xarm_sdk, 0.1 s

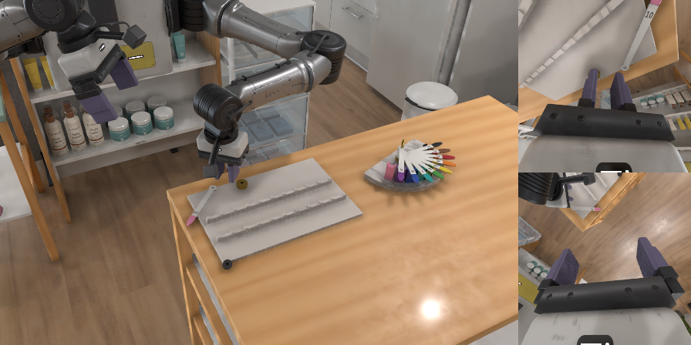R 527 -26 335, 13 31 -94, 88 -47 -3, 94. L 479 172 80, -4 7 -100, -65 -76 -3, 24. Base. Camera 1290 -50 768, -72 27 -64, 35 94 0
right.set_servo_cartesian([526.6, -26.0, 335.5, -178.2, -19.5, 61.3])
right.set_gripper_position(850)
left.set_servo_cartesian([478.8, 172.1, 80.0, -178.5, 4.4, -40.3])
left.set_gripper_position(215)
base.move(0.0, 0.0, 0.0)

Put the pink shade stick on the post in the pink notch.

right.set_servo_cartesian([526.4, -25.9, 335.5, -178.2, -19.6, 61.3])
left.set_servo_cartesian([471.4, 131.0, 76.9, -179.8, 6.7, -40.9])
base.move(0.0, 0.1, 0.0)
